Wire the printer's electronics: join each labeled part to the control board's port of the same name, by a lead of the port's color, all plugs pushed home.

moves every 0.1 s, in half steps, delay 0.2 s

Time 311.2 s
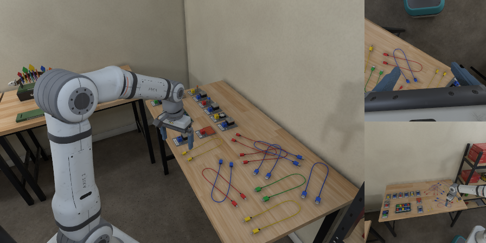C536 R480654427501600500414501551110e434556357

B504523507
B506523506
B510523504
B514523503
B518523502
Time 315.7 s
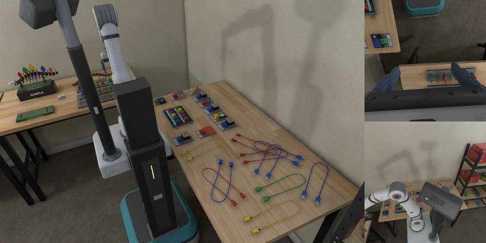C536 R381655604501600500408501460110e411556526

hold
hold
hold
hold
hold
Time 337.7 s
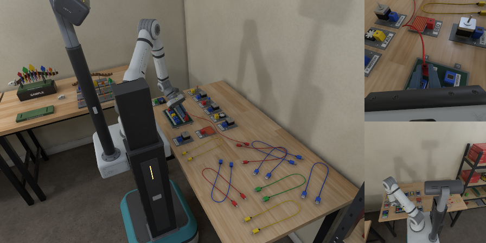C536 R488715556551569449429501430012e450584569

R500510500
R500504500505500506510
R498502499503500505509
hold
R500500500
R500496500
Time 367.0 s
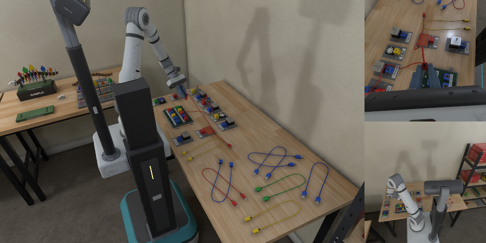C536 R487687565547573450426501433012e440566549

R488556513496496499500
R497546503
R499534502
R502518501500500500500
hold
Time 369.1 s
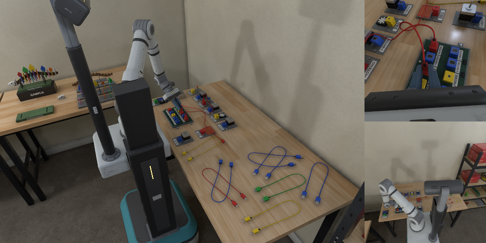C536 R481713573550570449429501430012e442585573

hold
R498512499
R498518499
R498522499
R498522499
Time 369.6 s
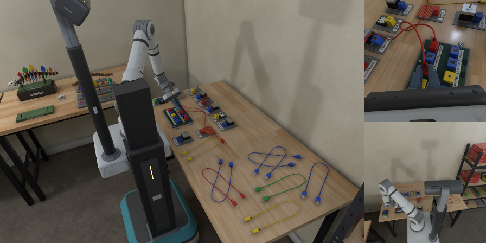C536 R481714573551569449429500430012e442586574

hold
hold
R498510499
R498504499505500506510
R498502499503500505509
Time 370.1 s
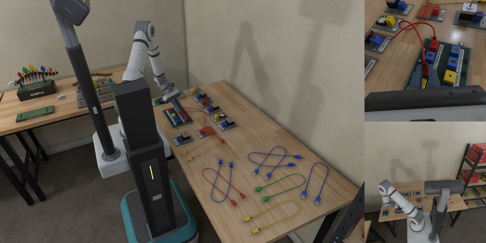C536 R481714573551568448429500430012e442587575

hold
hold
hold
hold
R500496500
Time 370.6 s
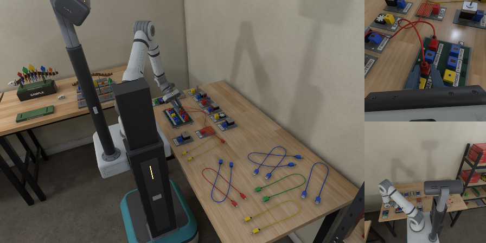C536 R481715573550570449429500430021e442586574

R496482505
R490466512502502501500
R483454514508508502500
R483448514515516507506
R484450512526530512500
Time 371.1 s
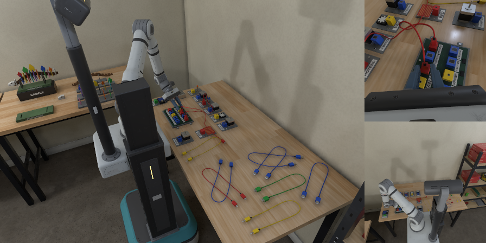C536 R479710575549571449428500431021e440581570

R487454509537542515500
R494458498541550517500
R503464489539552516500
R512474481535556515500
R518482474533558514500
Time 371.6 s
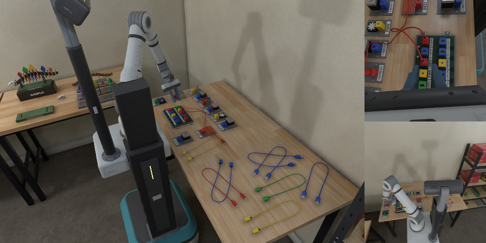C536 R476698576525588460409507459027e442568551

R521488471532558512500
R524492470530558511500
R526496470528560511500
R528496469529562509500
R529496467527562506500
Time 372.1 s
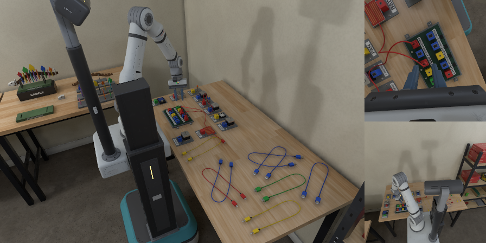C536 R481694569498598482401500511027e448562535

R531498468526562504500
R533500468525562501500
R535500467523564501500
R536498463521564500500
R541498462520564498500
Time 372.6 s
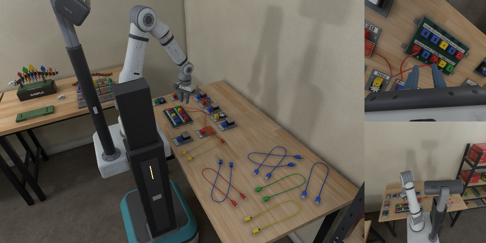C536 R489694561492599510422488561027e451559523

R542500458516566494500
R545502455514566494500
R549506448511568491500
R556510440507568490500
R566518426500568487500
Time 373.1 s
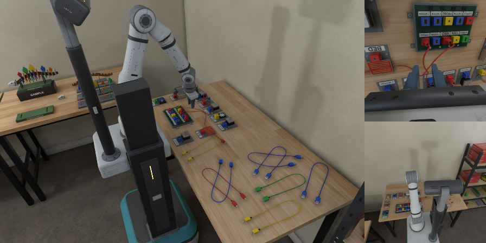C536 R500694550506596527468477592027e452558515

R577528413491564483500
R582540402479550479500
R581544399469538478500
R578534400468540480500
R573520405474548482500
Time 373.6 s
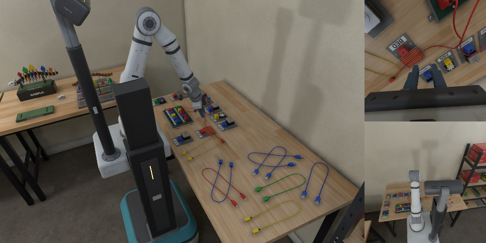C536 R518701528531594510516484597027e463562513

R567506412480556483500
R559502422486560485500
R550504432491562489500
R543510442492560491500
R530522457492552498500
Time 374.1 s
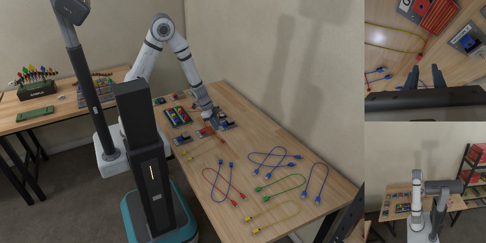C536 R535705505540588475558496581027e475569512

R517534472495544503500
R507536485497532503500
R502530494497520503500
R500518500498510501500
hold
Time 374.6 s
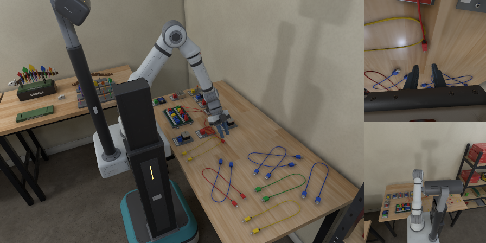C536 R540711496527587458585499553027e486578514

hold
hold
R492508512487498496500
R484516524474498490500
R486528527468496482500
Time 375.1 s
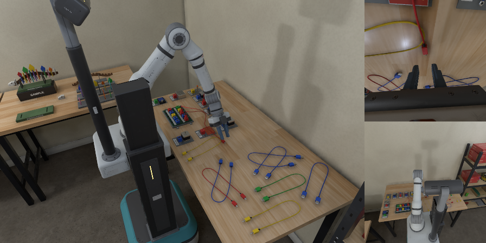C536 R540713497526585454586501550027e487579516

R493532517471496479500
R498530506484498485500
R501522502494500494500
R501512498
hold
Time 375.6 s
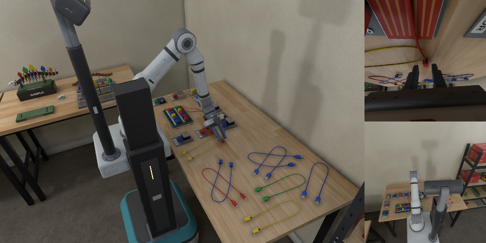C536 R538720501537571439585500552027e494589529

hold
R500500500500500500473
hold
hold
hold
hold
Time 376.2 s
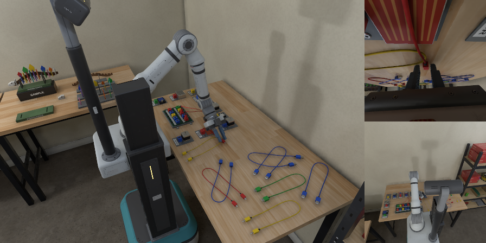C536 R538721501537570439585500552013e494590529

hold
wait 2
R500482500502500501500
R499466502506502500500
R496456505527510494500
R495454511549516490500
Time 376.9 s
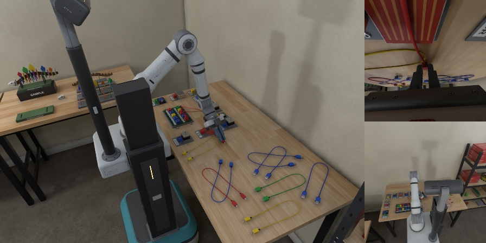C536 R538719501537571440585500552011e492587527

R487452517562520489500
R478454525565520493500
R469458532566520495500
R461462538568520498500
R454466540569520500500
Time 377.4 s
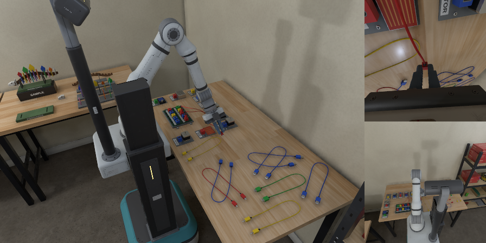C536 R535707505536589472591473532011e475569513

R451466544570520503500
R451464546572522505500
R446464546572522509500
R446470546573522514500
R449480543572522518500
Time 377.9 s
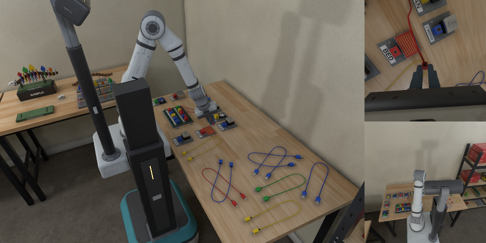C536 R523698516534591523594466494011e461561502

R463504533566524524500
R478528523558522528500
R493538510538514520500
R499534504516506509500
R498520501
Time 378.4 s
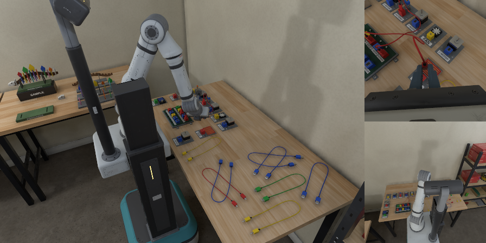C536 R513698525528572564593497463011e473568492

hold
hold
hold
R491510489
R484522476498500499500
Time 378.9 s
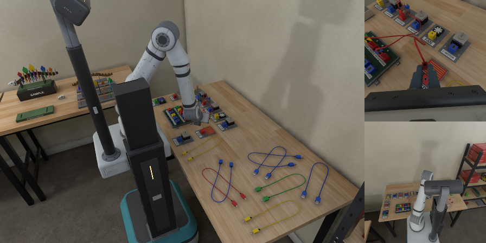C536 R513701525527570566592500462011e476570491

R486534479
R493540489
R498540499
R498532499
R498522499
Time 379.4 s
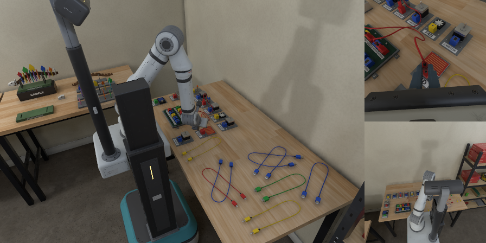C536 R510709522528570565592500462011e484576486

R500514500
R500512500
R500512500
hold
hold
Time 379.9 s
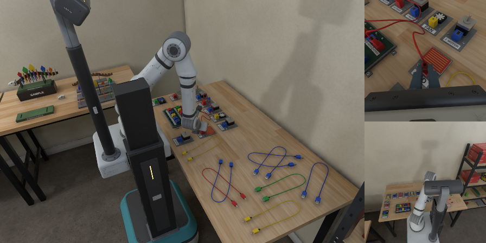C536 R510713521528570566592499462011e488580485

hold
R502512501
R502518501
R502524501
R502526501
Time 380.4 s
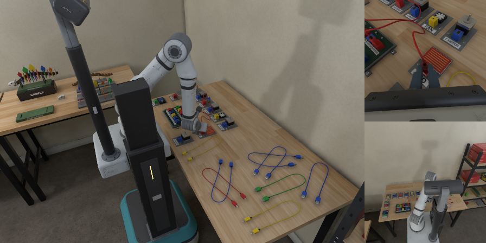C536 R510714521528569567592499462011e488581484

R500520500
hold
hold
R500510500
R500504500493500502510
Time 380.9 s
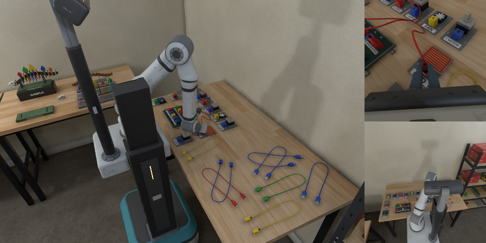C536 R510715521529568567592499462011e490582483

R500502500495500503509
hold
hold
R500496500
R496480493
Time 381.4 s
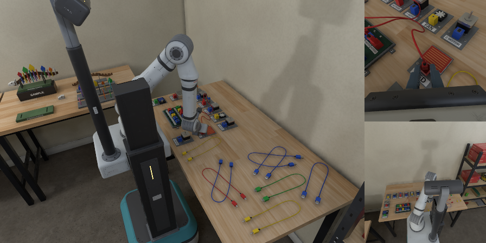C536 R510715521528570566592500462020e489582484

R493464483498500499511
R492448470492490498500
R499444462485476495500
R515454457473460492500
R535472454463450491500
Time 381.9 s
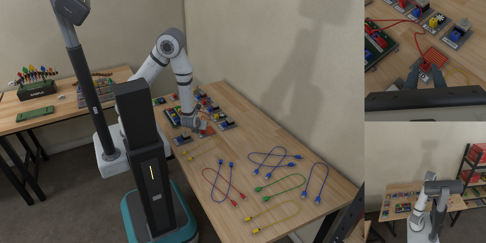C536 R509706516524573564595496469031e477572484

R550488459457446491500
R556498461455446490500
R558504461451446489500
R560508460449448489500
R565506459450450487500
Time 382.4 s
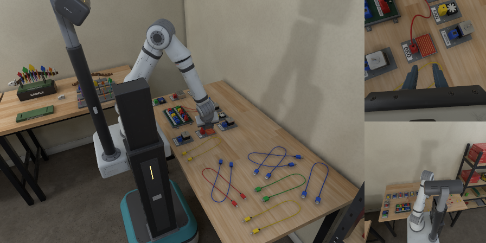C536 R521702505507592539597485518031e473568491

R570504456449452482500
R577500454450452479500
R583496454451452475500
R594494451455454470500
R604492448462456466500
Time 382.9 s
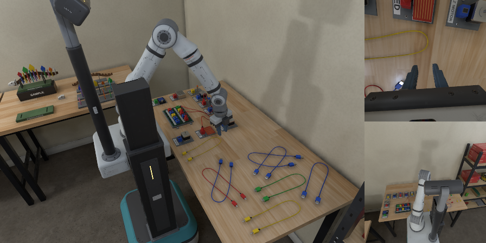C536 R540703493514599500577489563031e477570498

R617492446474464463500
R628490443486472458500
R632488444501484454500
R631486446513490452500
R628486445513488456500
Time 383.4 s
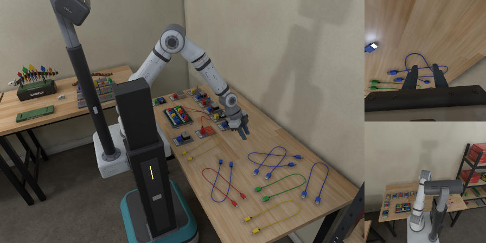C536 R571700480549587490551481584031e486577494

R623486445507480462500
R613488451499470470500
R601488455493462475500
R589492460487458481500
R580496464483456487500
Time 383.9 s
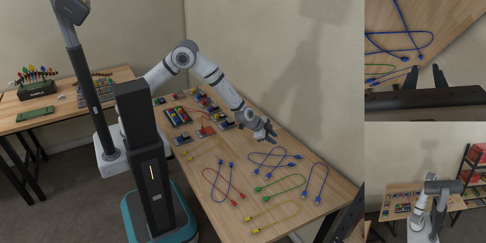C536 R602697469573568508523465591031e497590482

R571500467479456494500
R564506469478458497500
R547522477476464503500
R530536484477470508500
R515540492483478509500
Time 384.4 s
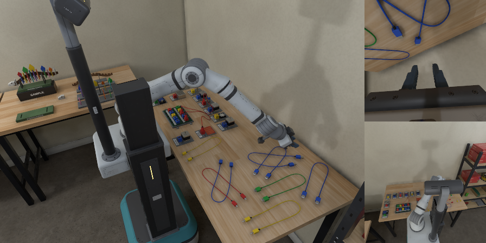C536 R619698461570568523486481597031e505607473

R504534495488484507500
R498522499494492505500
hold
hold
hold
